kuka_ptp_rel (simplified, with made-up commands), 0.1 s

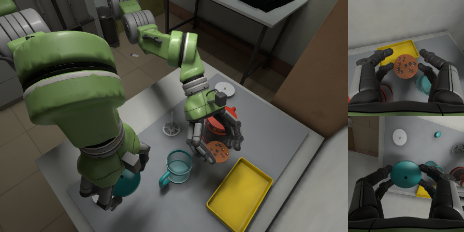R joints 3 58 44 14 70 -159 -38, 671 -232 215, 0 0 -100, -26 97 0, 55, tips 19 -35 146, 18 35 147, -18 35 146, -18 -36 147. L joints -18 18 59 38 19 -74 113, 765 -23 165, 76 -23 -60, -29 -96 0, 56, tips 18 36 147, 18 -35 146, -18 -36 147, -18 36 147. Torso joints 692. Base. Camera 825 -265 600, -39 44 -81, 71 70 4

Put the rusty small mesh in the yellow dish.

R: GRIP(39.5)
L: PTP_REL {A1 0.19, A2 4.94, A3 -4.86, A4 -3.07, A5 -0.85, A6 4.02, A7 -1.67}
L: GRIP(55.5)
